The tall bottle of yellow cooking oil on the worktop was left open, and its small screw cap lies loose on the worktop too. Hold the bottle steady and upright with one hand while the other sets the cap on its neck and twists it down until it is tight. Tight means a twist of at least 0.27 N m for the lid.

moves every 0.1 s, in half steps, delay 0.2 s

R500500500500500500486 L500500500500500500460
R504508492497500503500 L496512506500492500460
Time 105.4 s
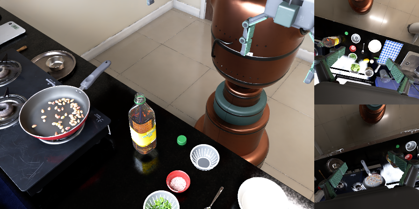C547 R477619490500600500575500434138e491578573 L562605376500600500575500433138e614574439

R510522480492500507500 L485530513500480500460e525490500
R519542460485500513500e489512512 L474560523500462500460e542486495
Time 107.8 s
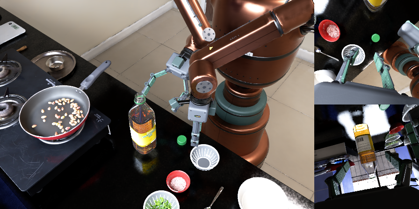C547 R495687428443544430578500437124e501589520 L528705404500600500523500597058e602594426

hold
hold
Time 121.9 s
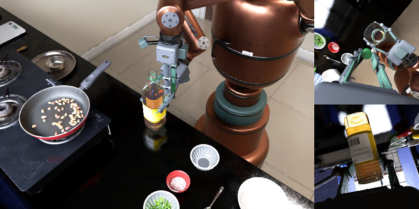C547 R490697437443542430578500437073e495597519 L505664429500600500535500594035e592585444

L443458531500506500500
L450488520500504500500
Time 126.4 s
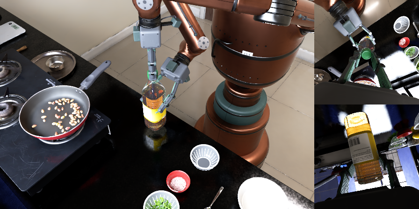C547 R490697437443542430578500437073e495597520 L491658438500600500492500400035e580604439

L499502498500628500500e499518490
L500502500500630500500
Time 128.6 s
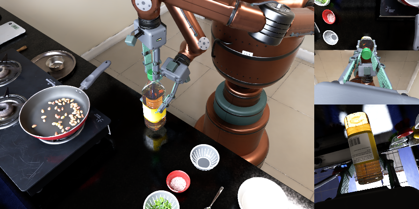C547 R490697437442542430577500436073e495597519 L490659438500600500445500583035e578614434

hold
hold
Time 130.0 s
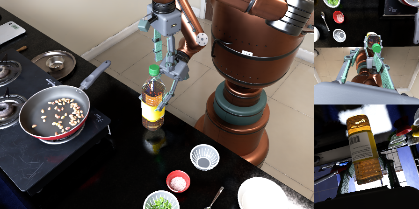C547 R489693435443543430578500437073e496594522 L504644433499600500446500584056e590603429

R464492400 L590480471
R469492415 L567486479499500498500
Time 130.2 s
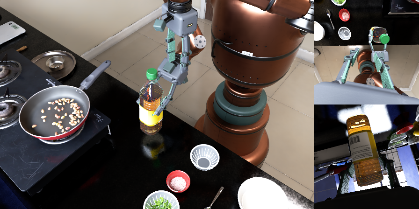C547 R486692427443543430578500437073e496594520 L514642429499600500446500584056e601599423

R476494436 L548490485
R487508466 L527494493
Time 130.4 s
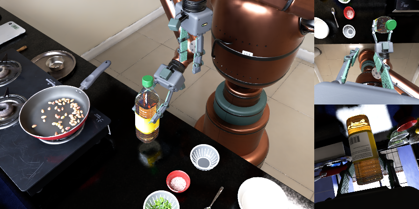C547 R483692418443543430577500437073e497597516 L522640426499600500446499584056e609599419

R496520489
R502526499 L504498501
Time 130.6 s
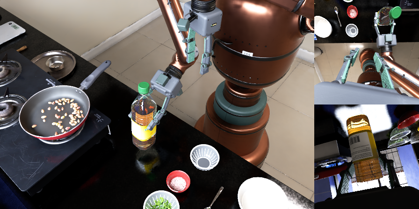C547 R480692411443543430577500437073e498599514 L527639424499600500446500584056e613598417

R501520502
R501510502
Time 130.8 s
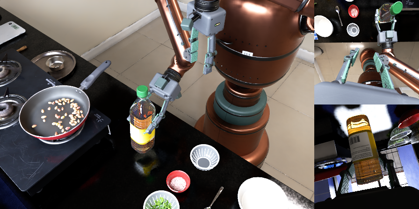C547 R480694409443543430578500437073e498601512 L528639424500600500446500584056e614598417

hold
hold
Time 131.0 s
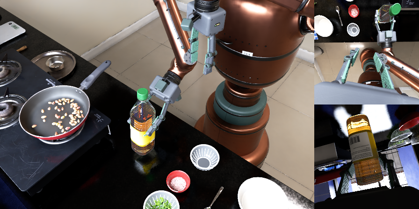C547 R480696409443542429578500437073e497603511 L528639424500600500446500584056e614599417

hold
R497502497507500496500
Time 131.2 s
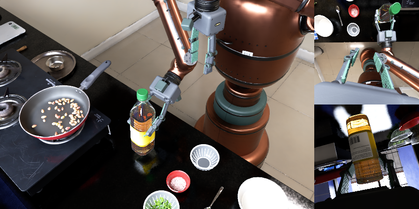C547 R480696409443542429578500437073e497603511 L529639424500600500446500584056e614598417

R494500489512500492500e510488499
R493502485513500489500e511490496
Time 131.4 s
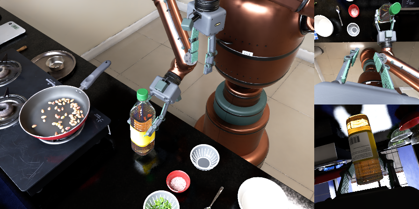C547 R480696409443542429578500437073e497603511 L528639424500600500446500584056e614598417

R496502487512500490500
hold
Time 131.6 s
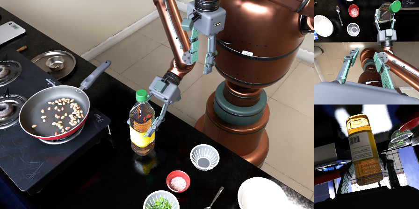C547 R479696408444545431578500437073e498603511 L529639424500600500446500584056e614599417

hold
hold
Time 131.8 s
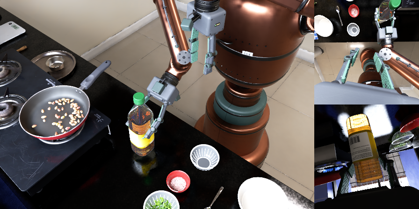C547 R478697407445550433577501437073e499602511 L528639424500600500446500584056e614599417

hold
R502500499499500498536
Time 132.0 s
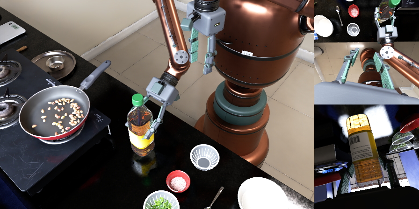C547 R478697407445551434578501437073e499602511 L528639424500600500446500584056e614599417

hold
hold
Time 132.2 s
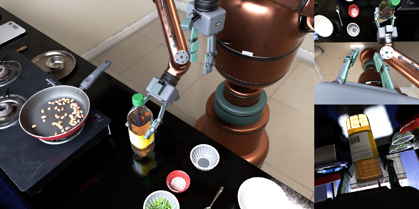C547 R478697407445551434578501437073e499602511 L528639424500600500446500584056e614599417

hold
hold
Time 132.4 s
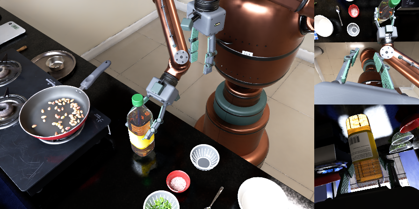C547 R478697407446551434578500437078e499602511 L528639424500600500446500584056e614599417

hold
hold
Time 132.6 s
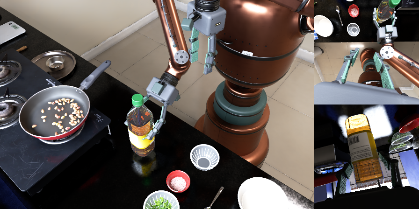C547 R478697406446552434578500437093e499602511 L529639424500600500446500584056e614599417

hold
R507494508
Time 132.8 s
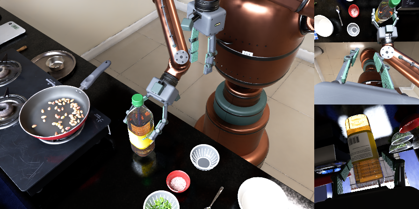C547 R478697406446552433578500437110e499602511 L528639424500600500446500584056e614599417

R517482522
R534464542
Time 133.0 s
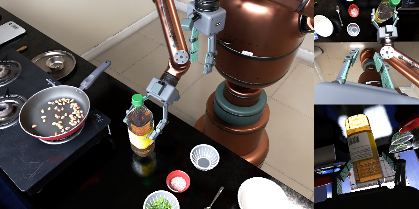C547 R478697406446552433578500437109e499602511 L529639424500600500446500584056e614599417

R549446560
R559434573
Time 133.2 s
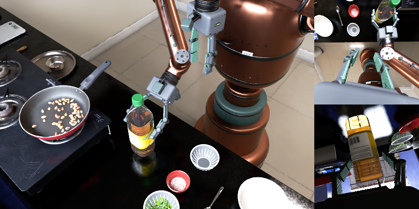C547 R479696408446552434578500437109e499601512 L528639424500600500446500584056e614599417

R564426576e522424556
R558430570e525430553 Le501494504
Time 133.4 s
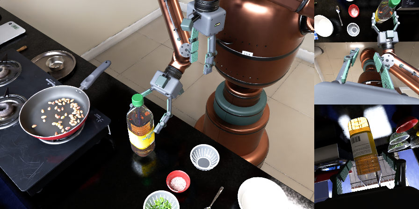C547 R483692413446551433578500437109e499596515 L528639424500600500446500584056e614599417

R545440557
R529460539
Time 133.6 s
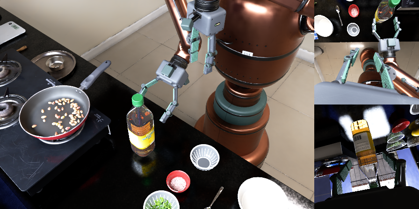C547 R489686419446551433578500437109e500590520 L528639424500600500446500584056e614599417

R515478520
hold
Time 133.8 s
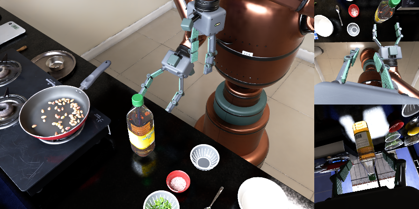C547 R493680425446551433578500437109e503584525 L529639424500600500446500584056e614598417

hold
hold
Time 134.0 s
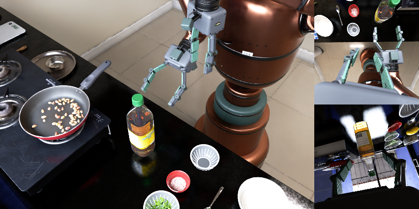C547 R495677427446551433578500437109e503582527 L529639424500600500446500584056e614598417

hold
hold
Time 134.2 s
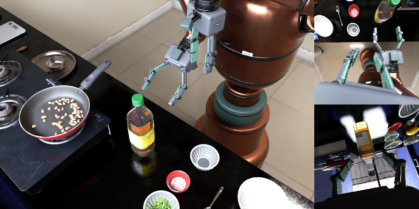C547 R495677427446552434578500437109e503582527 L528639424500600500446500584056e614598417

hold
hold
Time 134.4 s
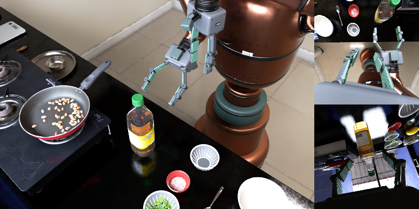C547 R495677427446551434578500437109e503582527 L529639424500600500446500584056e614598417

hold
hold
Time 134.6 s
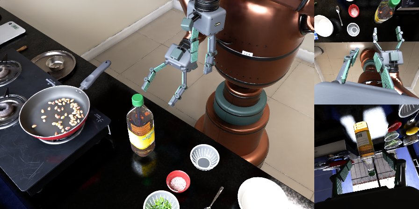C547 R495677427446552434578500437109e503582527 L528639424500600500446500584056e614598417

hold
hold
